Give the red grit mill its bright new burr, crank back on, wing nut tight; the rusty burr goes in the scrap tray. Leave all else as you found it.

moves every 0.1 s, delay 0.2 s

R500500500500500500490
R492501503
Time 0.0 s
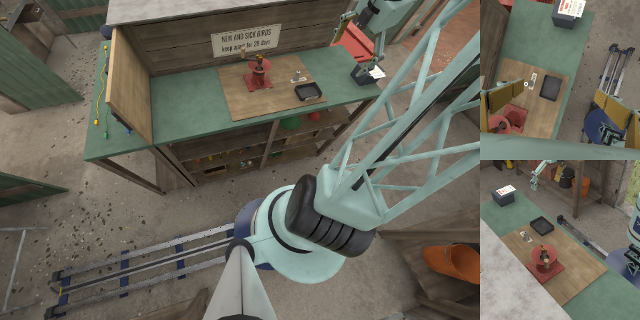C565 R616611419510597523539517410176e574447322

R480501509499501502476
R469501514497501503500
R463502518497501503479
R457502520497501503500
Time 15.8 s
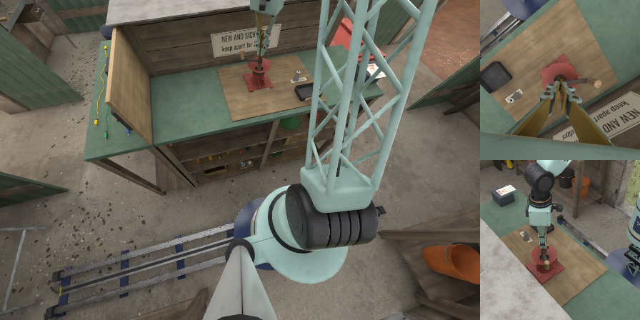C565 R529627460500600500412500548005e537472366

R500500500
R500493500
R501487500500501500500
R514490501500508500500
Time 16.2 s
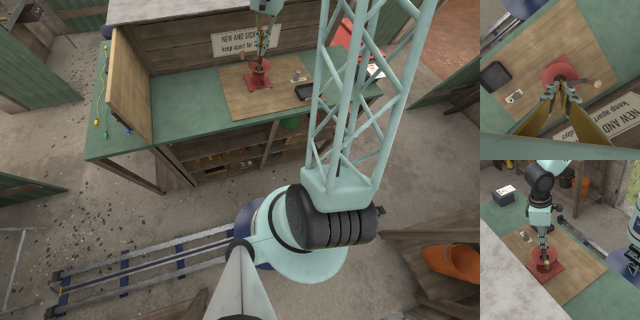C565 R529627460500600500412500547005e537472366

R530501503500517500500
R540513505499526501500
R541520505500530501500
R538526504500532499500
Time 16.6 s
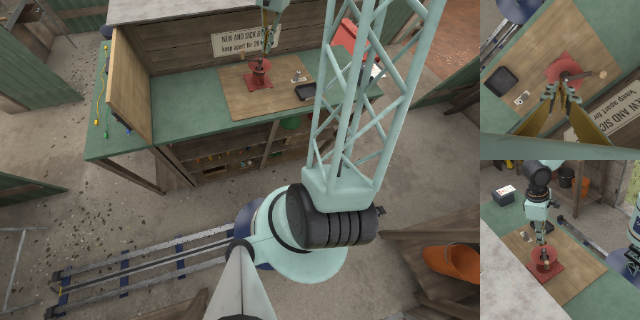C565 R537625461500600500421500562005e540471365

R536529503500532498500
R531532503501532498500
R526537503501532499500
R520540502501533499500
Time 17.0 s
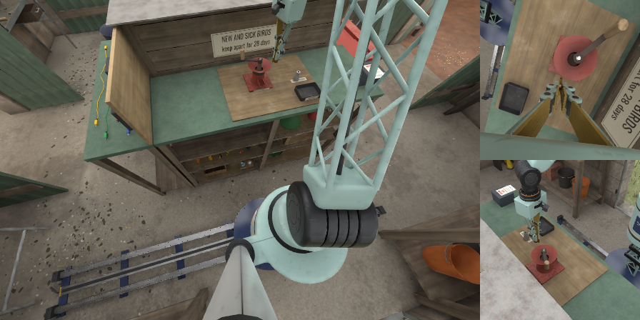C565 R552636462499600499458500591005e549476371

R515543501500532499500
R509541500500528499500
R504537500501522499500
R501528500501514499500
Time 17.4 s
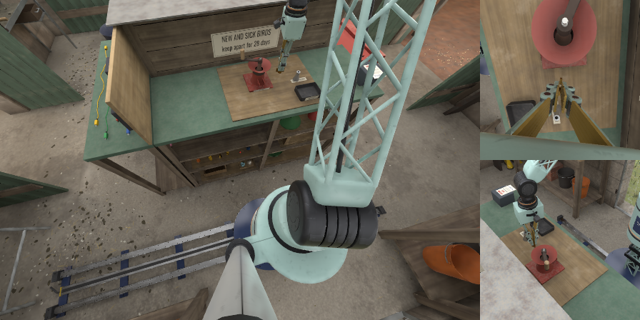C565 R561655463499600499508501600005e555487381

R500519500
R500510500
R500504500
hold
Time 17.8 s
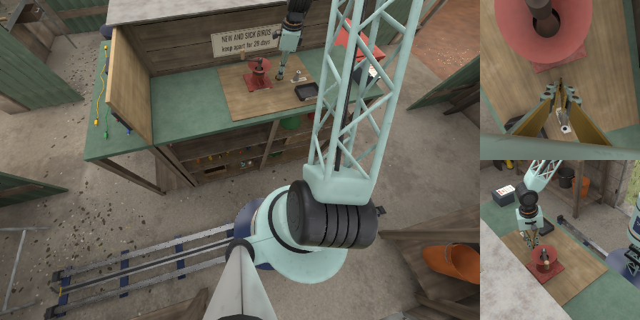C565 R561664463500600499521501598005e555491385

hold
R500500500500500500526
hold
hold
hold
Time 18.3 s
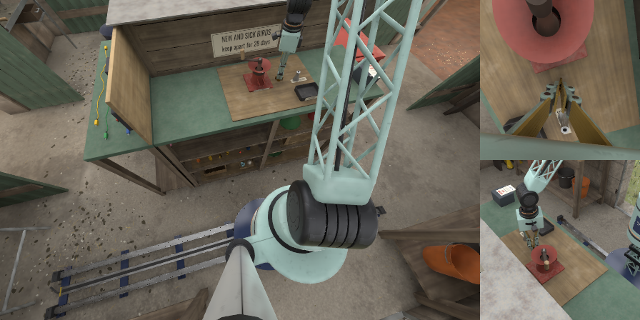C565 R561664463500600500521500598008e555492385

hold
hold
R499494500
R499480500500500501500
R497464500499501505500
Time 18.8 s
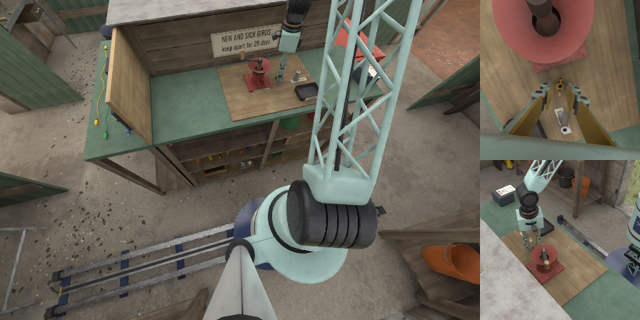C565 R561664463500600500521500598032e555492385

R492453499497501512500
R485449499496501517500
R477449498497501521500
R469454499499501522503
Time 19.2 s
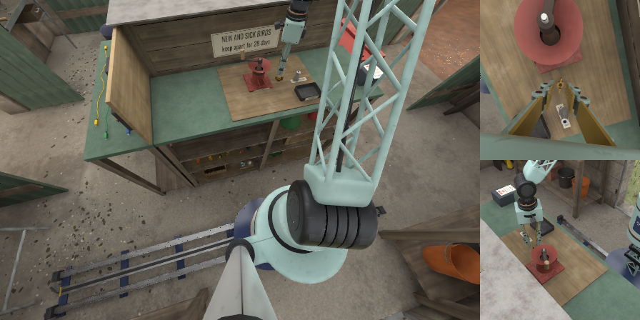C565 R559651463493600499521503598032e557485379

R463462498501502522500
R457468498503502522500
R454475497505502522500
R452485499507503521500
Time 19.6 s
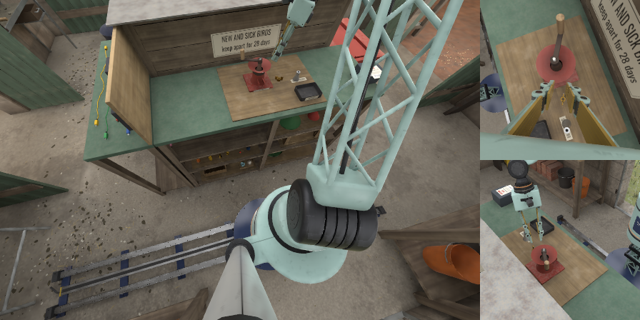C565 R545630462463593499522509597035e563477371

R452498500508504521500
R457511502509504519500
R469523503508503515500
R481526502506503510500
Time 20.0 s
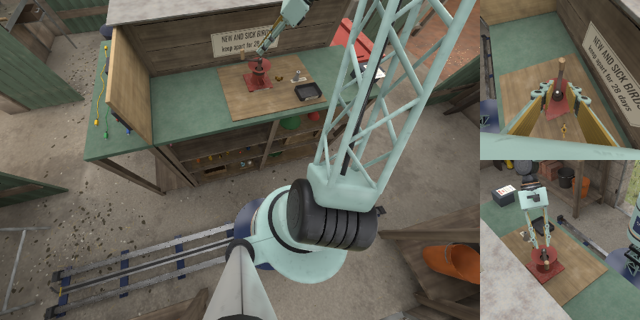C565 R525626462441580511524505597035e563477370

R492523502504502506500
R498516501
R501508500
hold
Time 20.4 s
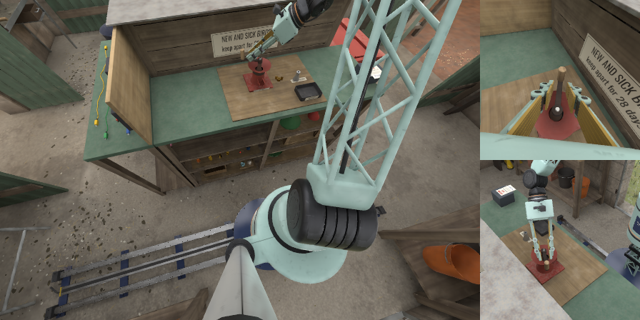C565 R518635463432571519526500596035e564483376

hold
hold
R499500500500500500493
R499500500500500500465
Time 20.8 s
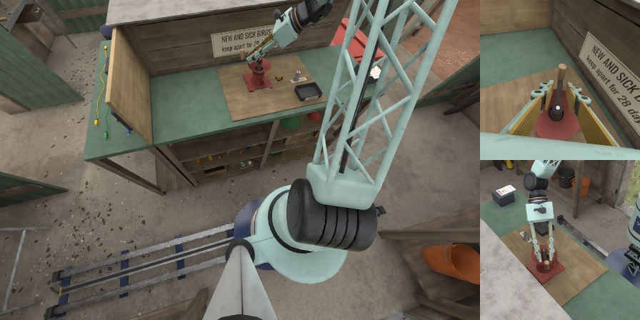C565 R518637463432571519526500596035e565483376

hold
hold
hold
R500499500
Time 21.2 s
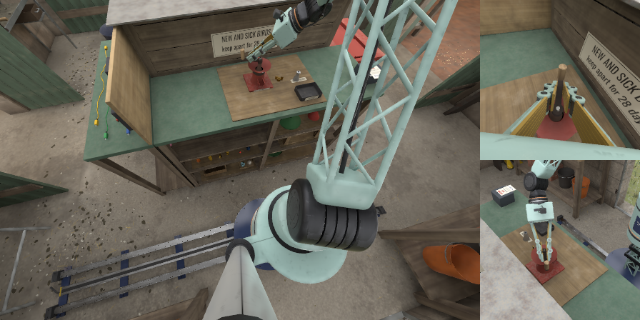C565 R518637463432571519526500596016e564483376

R500493500
R500485500
R500477500
R498476497
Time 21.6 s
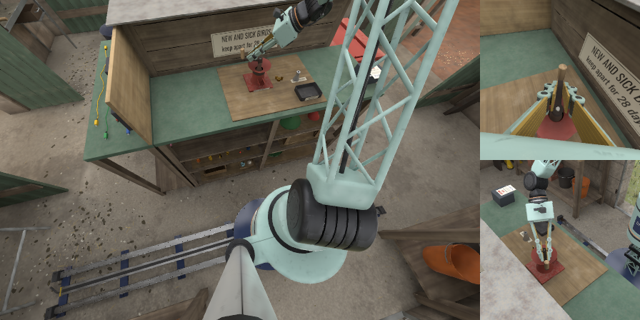C565 R518635463432571519527500596015e564483376

R490483485500502500500
R482496473500505501500
R476514465500507501500
R476529463499507501500
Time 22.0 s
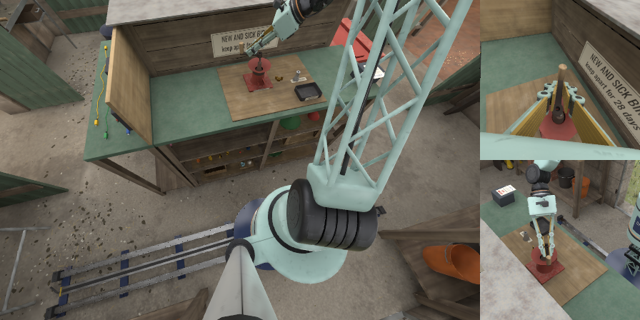C565 R515627459432571520529500596015e562476370

R476539466499507501500
R478542468499507502500
R481545472499507501500
R485548476499507501500
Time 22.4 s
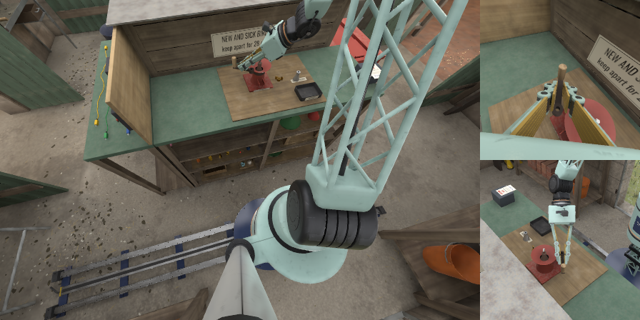C565 R505640445434569529540499592015e556474368

R490547484499506500500
R494542491500505500500
R498531495
R499520498
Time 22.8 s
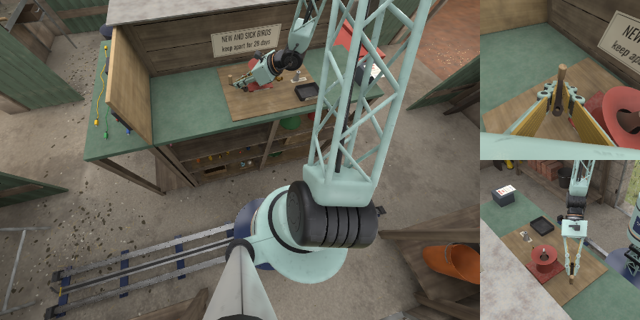C565 R499661436437568537550500587015e551488382

R500509499
R500503500
hold
hold
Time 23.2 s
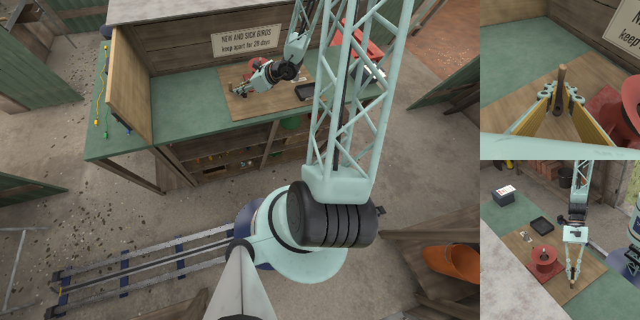C565 R499667436437568537550500587015e551492386

R500500501500500500521
hold
hold
hold
